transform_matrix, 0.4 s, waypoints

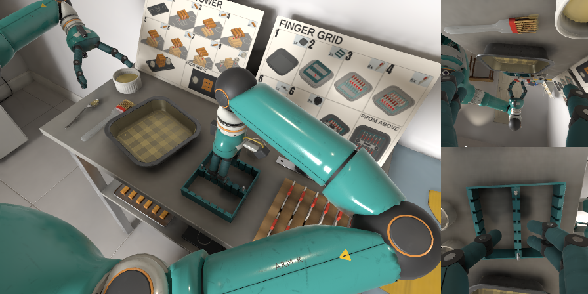R 411 -263 82, 0 0 -100, -97 24 0, 33, tips 0 -26 146, 12 24 147, -12 24 147. L 601 164 121, -42 -76 -50, 88 -47 -4, 126, tips 0 75 146, 12 -73 146, -12 -73 146. Camera 68 -328 594, 61 15 -78, 29 -96 4
right matrix: -0.243 -0.970 0.002 0.411 -0.970 0.243 0.003 -0.263 -0.004 -0.001 -1.000 0.082; gripper: 0.033; thumb: 0.000 -0.026 0.146; index: 0.012 0.024 0.147; middle: -0.012 0.024 0.147
left matrix: 0.205 0.884 -0.419 0.601 0.459 -0.465 -0.757 0.164 -0.864 -0.037 -0.501 0.121; gripper: 0.126; thumb: 0.000 0.075 0.146; index: 0.012 -0.073 0.146; middle: -0.012 -0.073 0.146

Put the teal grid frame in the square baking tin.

right matrix: -0.243 -0.970 0.004 0.412 -0.970 0.243 0.007 -0.256 -0.008 -0.003 -1.000 0.077
left matrix: 0.173 0.895 -0.411 0.604 0.458 -0.442 -0.771 0.164 -0.872 -0.055 -0.486 0.123
